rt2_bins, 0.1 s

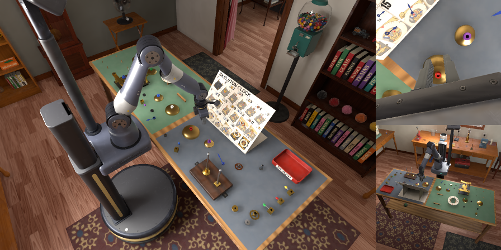R 469 -157 122, 12 -7 -99, -41 -91 1, 23. Base. Camera -109 -792 1099, 38 52 -77, 80 -60 -1

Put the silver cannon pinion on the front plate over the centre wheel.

0 133 110 126 128 128 127 203 128 128 128
